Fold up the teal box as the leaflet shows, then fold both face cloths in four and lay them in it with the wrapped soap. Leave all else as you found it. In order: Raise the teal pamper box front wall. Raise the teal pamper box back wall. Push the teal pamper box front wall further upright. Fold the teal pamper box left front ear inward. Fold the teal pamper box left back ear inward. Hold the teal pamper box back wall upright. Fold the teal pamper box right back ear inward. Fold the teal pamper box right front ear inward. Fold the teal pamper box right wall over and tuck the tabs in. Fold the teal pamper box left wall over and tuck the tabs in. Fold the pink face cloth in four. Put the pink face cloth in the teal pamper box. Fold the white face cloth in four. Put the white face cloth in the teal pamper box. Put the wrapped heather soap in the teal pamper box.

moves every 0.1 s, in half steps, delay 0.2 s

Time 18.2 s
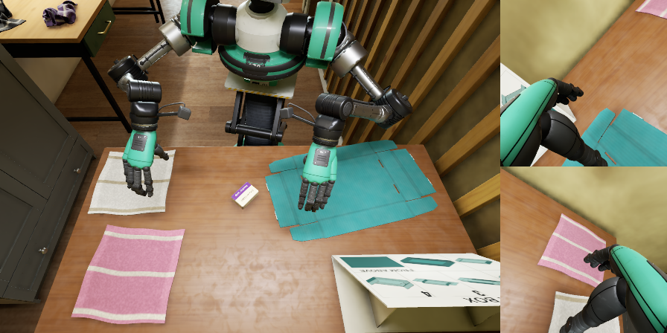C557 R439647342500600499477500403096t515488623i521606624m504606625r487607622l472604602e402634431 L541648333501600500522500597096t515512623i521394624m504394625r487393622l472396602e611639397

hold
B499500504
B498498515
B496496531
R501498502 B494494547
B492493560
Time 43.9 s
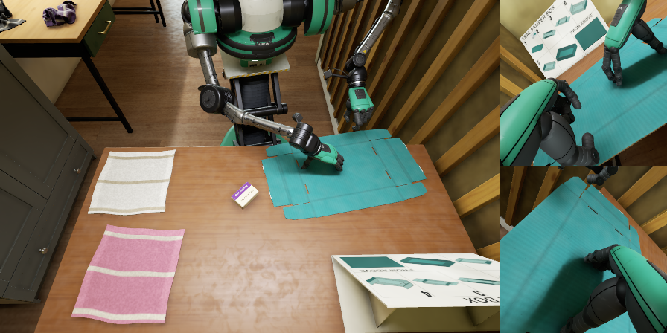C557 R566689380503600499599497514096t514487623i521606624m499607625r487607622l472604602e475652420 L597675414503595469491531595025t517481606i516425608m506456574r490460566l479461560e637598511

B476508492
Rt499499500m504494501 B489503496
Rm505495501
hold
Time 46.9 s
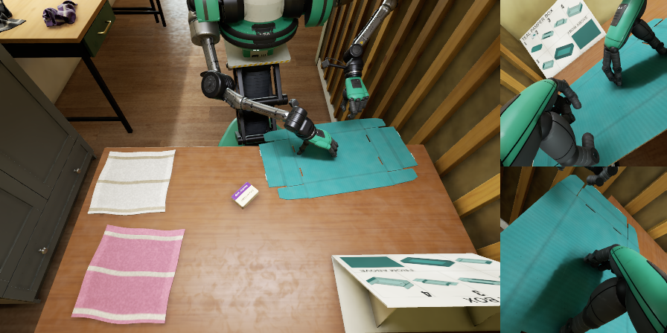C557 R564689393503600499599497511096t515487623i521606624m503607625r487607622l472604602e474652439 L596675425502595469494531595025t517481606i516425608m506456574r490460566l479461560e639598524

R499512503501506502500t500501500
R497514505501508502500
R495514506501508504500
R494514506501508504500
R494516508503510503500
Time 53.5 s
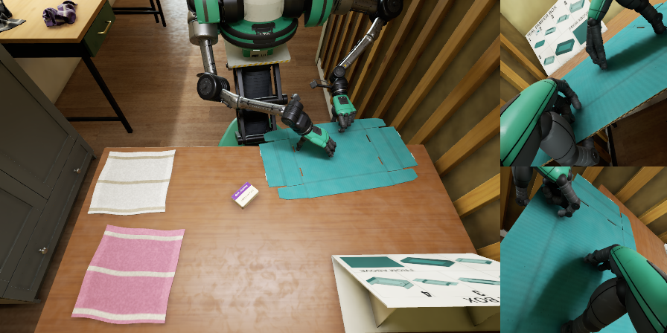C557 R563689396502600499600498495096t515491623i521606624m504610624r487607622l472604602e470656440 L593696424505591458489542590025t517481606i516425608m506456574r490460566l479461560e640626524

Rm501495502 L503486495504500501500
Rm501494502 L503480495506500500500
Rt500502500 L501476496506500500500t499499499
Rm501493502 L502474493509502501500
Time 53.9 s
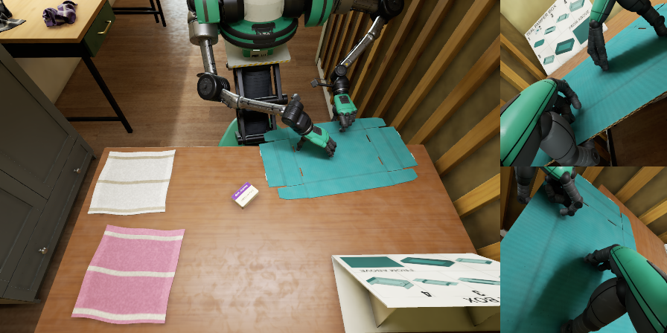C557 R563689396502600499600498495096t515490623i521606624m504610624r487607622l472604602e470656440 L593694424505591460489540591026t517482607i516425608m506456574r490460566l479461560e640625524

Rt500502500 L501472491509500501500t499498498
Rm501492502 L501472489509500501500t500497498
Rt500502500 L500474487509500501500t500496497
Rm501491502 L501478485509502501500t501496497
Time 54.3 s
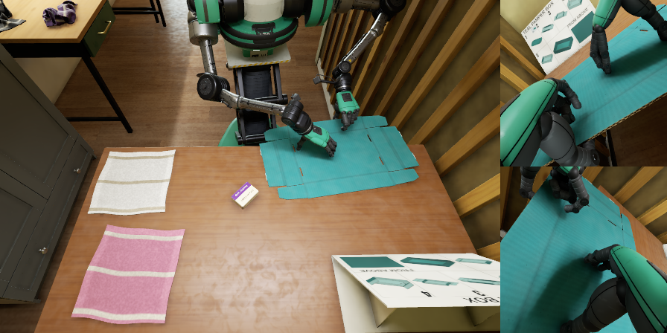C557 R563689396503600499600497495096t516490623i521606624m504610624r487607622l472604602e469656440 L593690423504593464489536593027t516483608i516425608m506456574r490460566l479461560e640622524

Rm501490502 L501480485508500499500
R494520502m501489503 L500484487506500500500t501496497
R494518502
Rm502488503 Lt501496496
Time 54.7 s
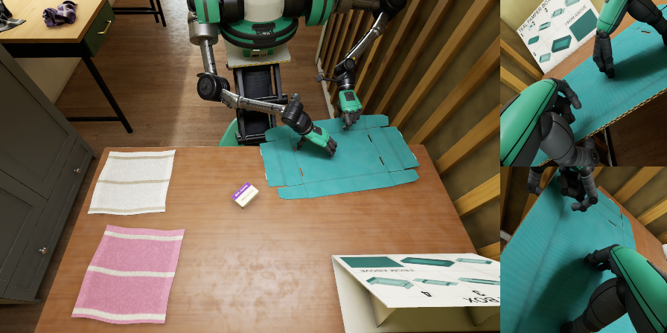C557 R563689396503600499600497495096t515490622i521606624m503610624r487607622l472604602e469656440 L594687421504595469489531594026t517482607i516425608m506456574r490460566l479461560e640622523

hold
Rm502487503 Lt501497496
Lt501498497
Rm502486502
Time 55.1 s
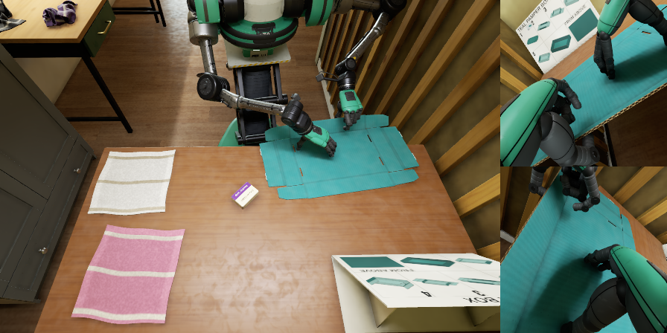C557 R563689395503600499600497495096t515490622i521606624m503609625r487607622l472604602e469656440 L594686421504595470489531595024t517480606i516425608m506456574r490460566l479461560e640622523

hold
Rm503486502 Lt501499498
Rm503486502
Lt501499498
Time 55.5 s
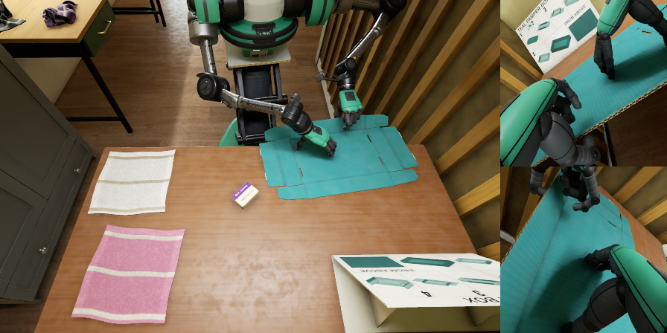C557 R563689395503600499600497495096t515490622i521606624m503608625r487607622l472604602e469656440 L594686421504595470489531595024t518480606i516425608m506456574r490460566l479461560e640622523

hold
Lt501500498
hold
hold
Rt501502501 Lt500499497
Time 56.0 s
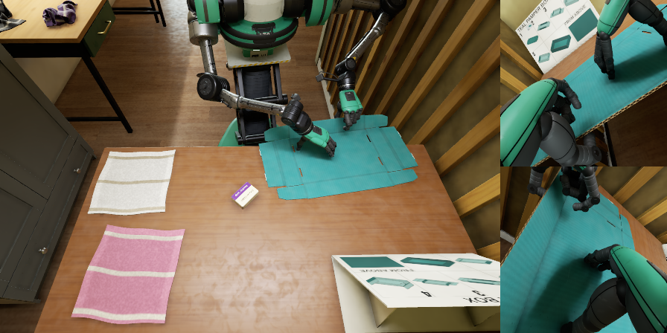C557 R563689395503600499600497494096t515490622i521606624m504606625r487607622l472604602e469656440 L594686421504595470489531595024t520480606i516425608m506456574r490460566l479461560e640622523

hold
Rm501489502
hold
Rm501490502
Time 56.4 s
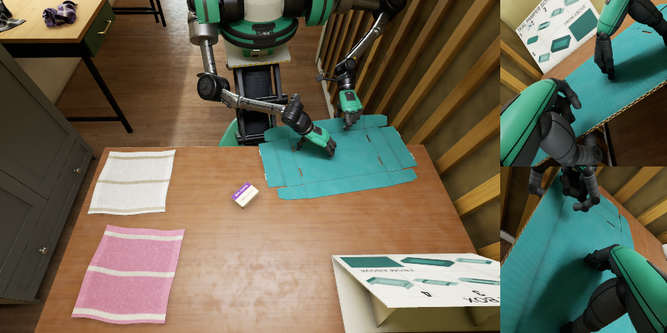C557 R563689395503600499600497495096t515489622i521606624m505605625r487607622l472604602e469656440 L594686421504595470489531595025t521481606i516425608m506456574r490460566l479461560e640622523

Rt502503501 Lt499500498
Rm501491502
hold
Rt502503500
hold
Rm501492502
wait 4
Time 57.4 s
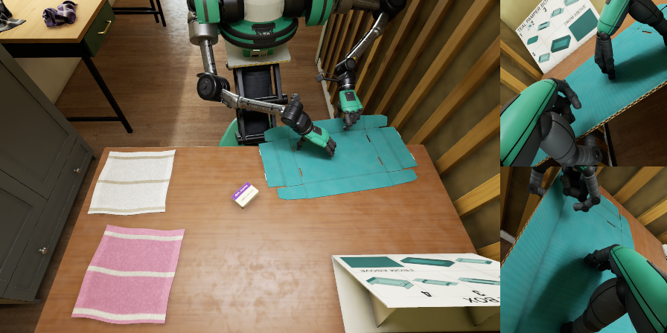C557 R563689395503600499600497495096t515490622i521606624m504606626r487607622l472604602e469656440 L594686421504595470489531595025t520481606i516425608m506456574r490460566l479461560e640622523

hold
hold
hold
Rm500492502
hold
Rm500492501
Rm501492501
hold
R494518502
hold
hold
Rm501493502
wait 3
Lt500500498
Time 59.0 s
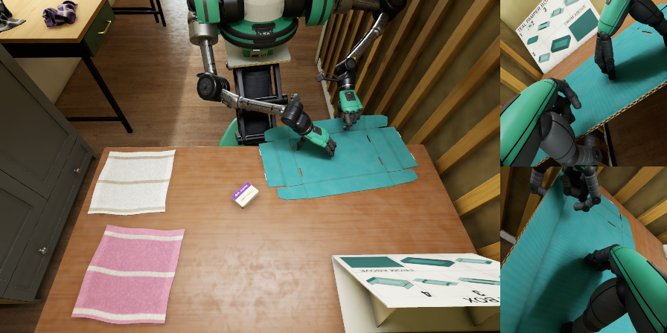C557 R563689395503600499600497495096t515491622i521606624m504606625r487607622l472604602e469656440 L594686421504595470489531595025t520481606i516425608m506456574r490460566l479461560e640622523

hold
Rm502492502
hold
hold
hold
Rt502501501
hold
hold
hold
Rt502501500m501493501 Lt499500498
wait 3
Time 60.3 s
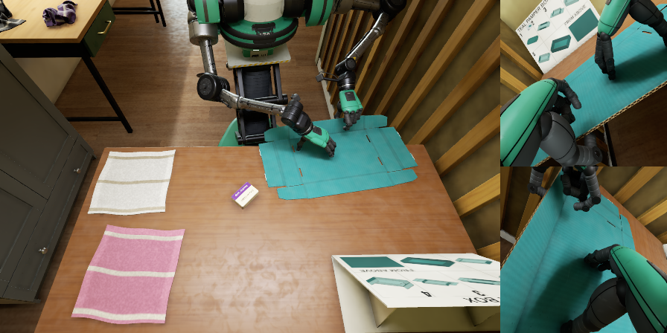C557 R563689395503600499600497495096t515490623i521606624m504606625r487607622l472604602e469656440 L594686421504595470489531595025t520481606i516425608m506456574r490460566l479461560e640622523

Rm501493502
hold
R494518502
hold
Rm501494502
Lt500499498
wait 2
Rm500494501
hold
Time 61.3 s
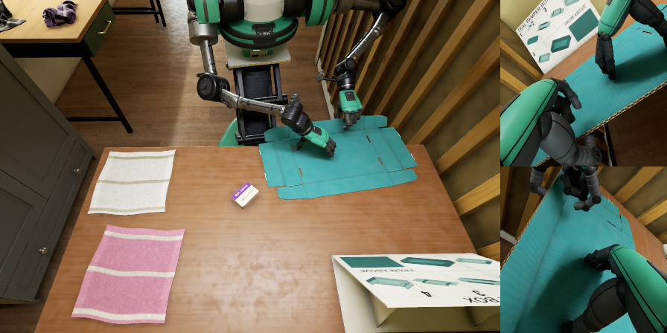C557 R563689395503600499600497495096t516491623i521606624m504606625r487607622l472604602e469656440 L594686420504595470489531595026t520481606i516425608m506456574r490460566l479461560e640623523

hold
Lt500499497
hold
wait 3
Rm501494502
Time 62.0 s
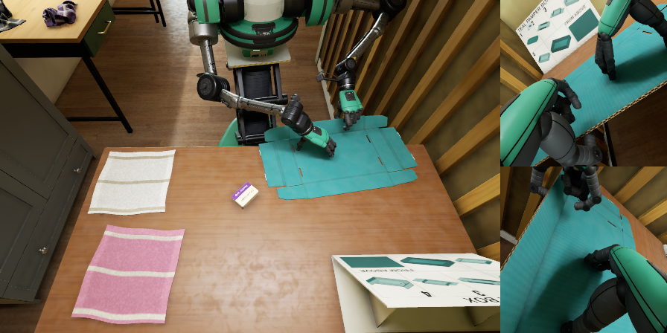C557 R563689395503600499600497495096t515491623i521606624m504606625r487607622l472604602e469656440 L594686421504595470489531595025t520481606i516425608m506456574r490460566l479461560e640622523

hold
Lt499500498
hold
hold
Rt503501500
hold
hold
Lt500500499
hold
hold
hold
Rm501493501
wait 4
R496520501
R494526502m502492502
R495530504503500501500 Lt501500499
R494532502
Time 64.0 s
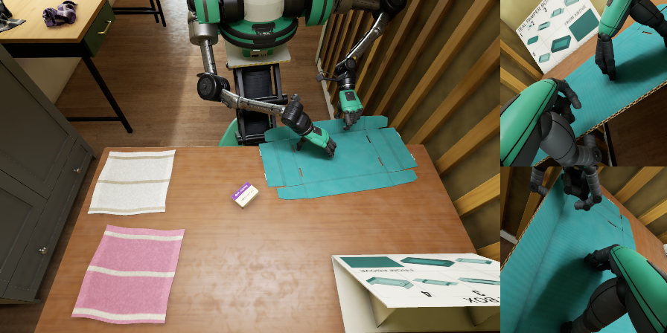C557 R563689395503600499600497495096t516491622i521606624m504606625r487607622l472604602e470656440 L594686420504595470489531595025t520481606i516425608m506456574r490460566l479461560e640622523

R492534502502500499500
Rm501494502 L499498498t500499498
R492536502504500499500
hold
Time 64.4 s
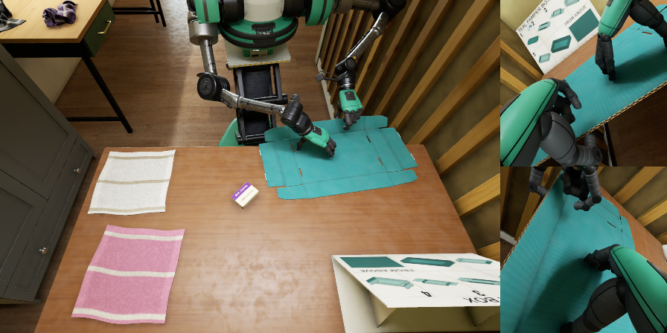C557 R563689395504600498600496495096t516490622i521606624m505605626r487607622l472604602e470656441 L594686421504595469489531595026t520482606i516425608m506456574r490460566l479461560e640622523

Rm501496501
R492536502502500499500
Rm500497501
hold
Rm500498501
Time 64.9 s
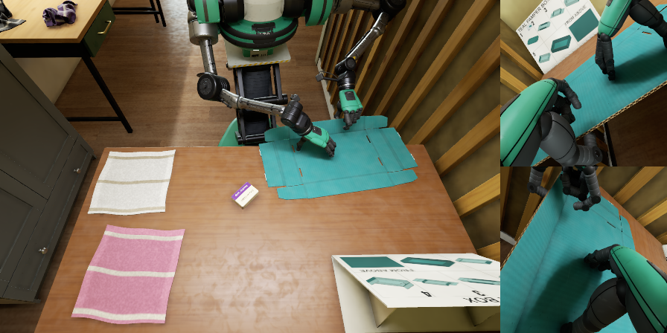C557 R563689395504600499600496495096t516490622i521606624m504604626r487607622l472604602e469656441 L594686421504595470489531595025t520481606i516425608m506456574r490460566l479461560e640622523

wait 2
Rm501499501
L500496494
L499494490503500501500
Rm501500501 L500490485504500501500
Rm501500500 L500488481506500500500
L503486476509500501500
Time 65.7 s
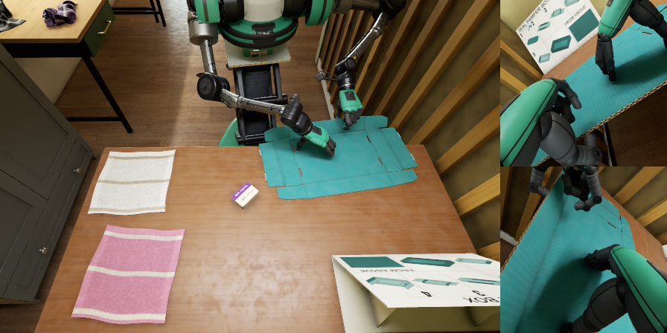C557 R563689396504600499600496495096t515490622i521606624m504605626r487607622l472604602e469656441 L594686420503595470489530595025t520481606i516425608m506456574r490460566l479461560e640623522

L502486472509500501500
Rm501501501 L504486472509500501500
L502488472509500501500
L502492474509500501500
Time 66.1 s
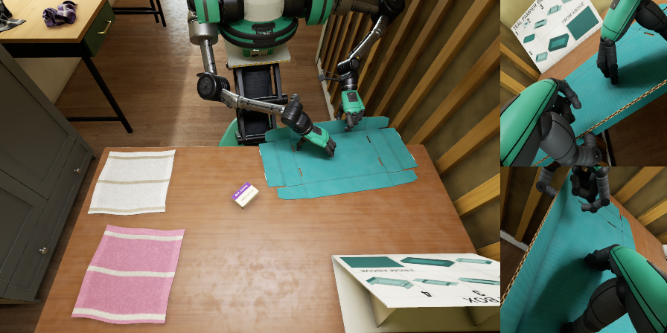C557 R563689396503600499600496495096t515490622i521606624m504605625r487607622l472604602e469656441 L594684417503597474489526596025t520481606i516425608m506456574r490460566l479461560e640626521

Rm501501500 L501494477506500500500
L503498482504500501500
Rm501501500
hold
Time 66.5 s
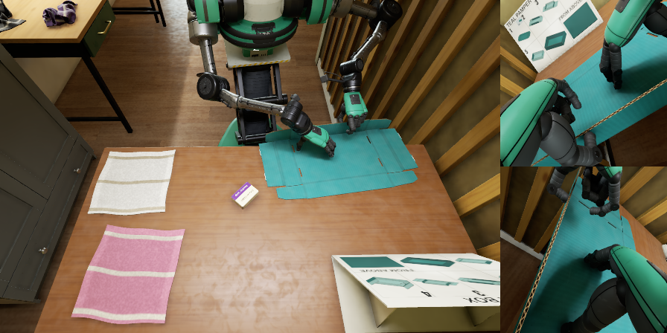C557 R563689395504600498600496495096t515491622i521606624m503606626r487607622l472604602e469656441 L594682414502598479489522597025t520481606i516425608m506456574r490460566l479461560e639631518

L500500494
Rm502501501 Lt499499499
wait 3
Rm503501500
Lt500498499
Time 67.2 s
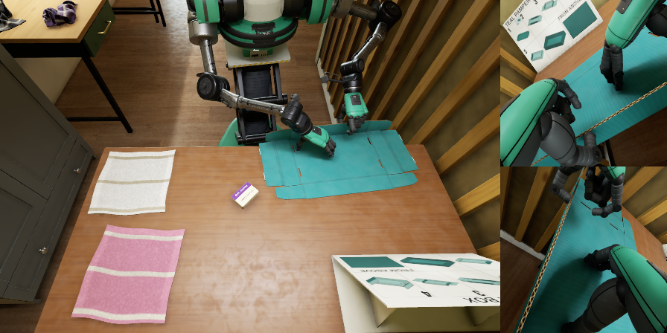C557 R563689395503600499600497495096t515491622i521606624m504607625r487607622l472604602e469656441 L594682413502598479489521597026t520481606i516425608m506456574r490460566l479461560e639631517

hold
Lt500498498
Rm501499501
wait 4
Rm501498501
hold
Rm500498501
Lt499499499
hold
hold
hold
Rm500497501
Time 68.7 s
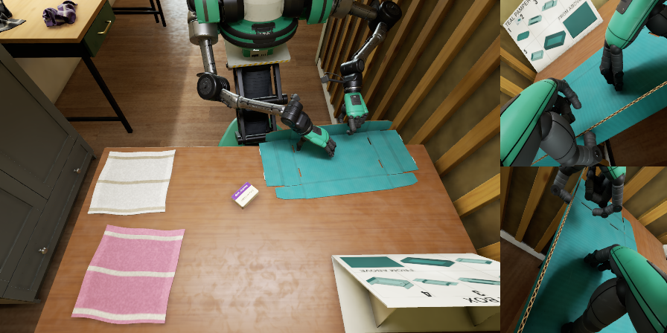C557 R563689396503600499600497495096t515490622i521606624m504607625r487607622l472604602e470656441 L594682413502598479489521597025t520481606i516425608m506456574r490460566l479461560e639631517

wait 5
L503502489
L505502484502500499500
L506504479
Rm502497501 L507506477504500499500t500498498
L509508474506500500500
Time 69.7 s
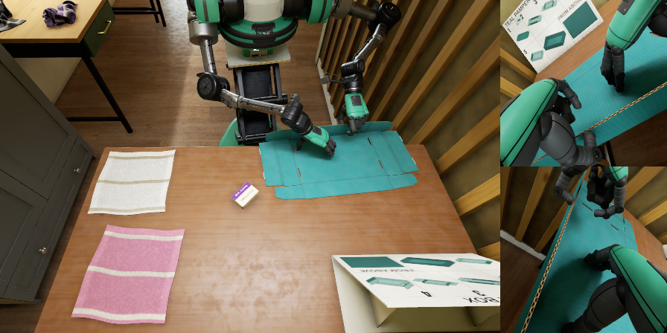C557 R563689396503600498600497495096t515490622i521606624m503607625r487607622l472604602e470656441 L595682412502598480489521597025t520481606i516425608m506456574r490460566l479461560e638632516

L508508472506500500500
Rm503496501 L506508473
R494536502 L505508477t498499499
hold
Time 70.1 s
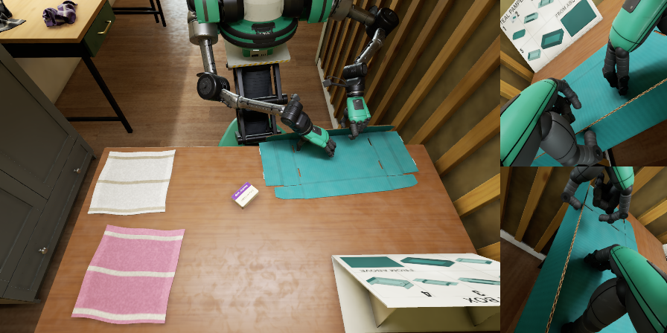C557 R563689395503600498600497495096t515490622i521606624m503607625r487607622l472604602e470656441 L596683408502598483489518598024t521480605i516425608m506456574r490460566l479461560e637636513

hold
Lt498500499
Rm502497501
Lt497500500
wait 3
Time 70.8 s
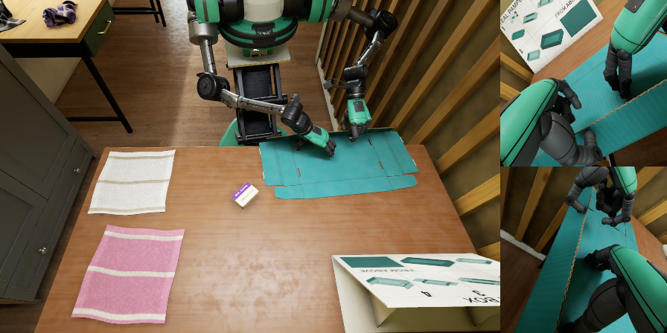C557 R563689396503600498600497495096t514490622i521606624m505606625r487607622l472604602e470656441 L596683406502598482489518598025t520481606i516425608m506456574r490460566l479461560e636638512

hold
Rm501497501
hold
Rm500497501
Lt499499499
hold
Lt499498499
hold
hold
hold
Rm500498501 Lt500499500
hold
hold
hold
Rm500498501 Lt499498499
Lt498498499
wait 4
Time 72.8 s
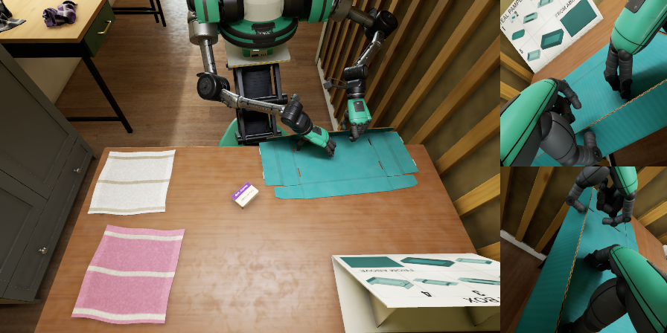C557 R563689396503600498600497495096t514490622i521606624m504606625r487607622l472604602e470656441 L596683406502598482489518598025t520481606i516425608m506456574r490460566l479461560e636638512

hold
Lt498499500
hold
L503504497
L505504503500502500500
L507506510498504501500
L507506515498504501500
L504506518496502501500
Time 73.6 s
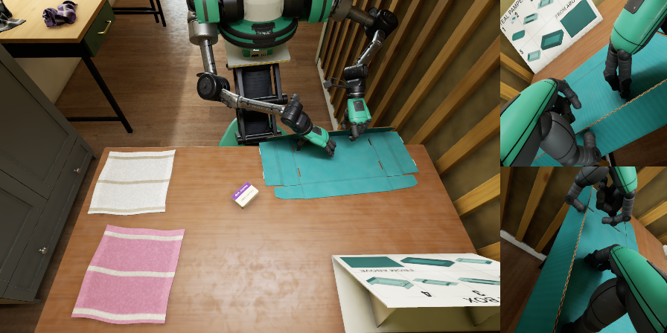C557 R563689396503600499600497495096t514490622i521606624m504606625r487607622l472604602e470656441 L596683407502598482490518598025t519481606i516425608m506456574r490460566l479461560e637637512

L501506516494500500500
Rm499499501 L500506515t498499500
L501506508497500499500
hold
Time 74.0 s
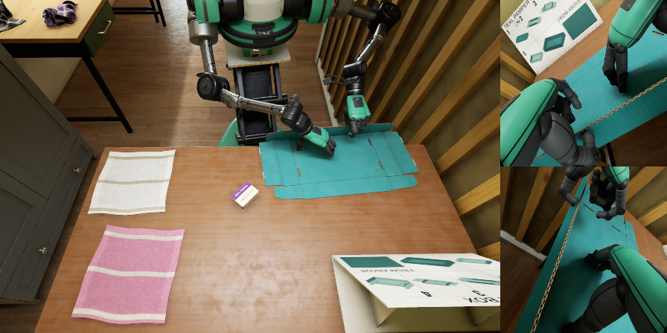C557 R563689396503600499600497495096t514490622i521606624m504606625r487607622l472604602e470656441 L596683411502598478491522597025t518481606i516425608m506456574r490460566l479461560e638632517

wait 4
Rm500499501
hold
hold
hold
Rm500500501 Lt499500500
Lt499500500
Lt500501500
Lt501500500
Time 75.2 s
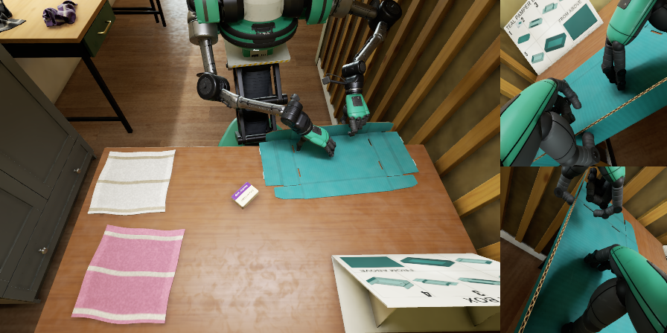C557 R563689396504600499600496495096t514490622i521606624m504606625r487607622l472604602e469656441 L596683412502597477491523597025t518480606i516425608m506456574r490460566l479461560e639631518

hold
hold
Rm499500500
hold
hold
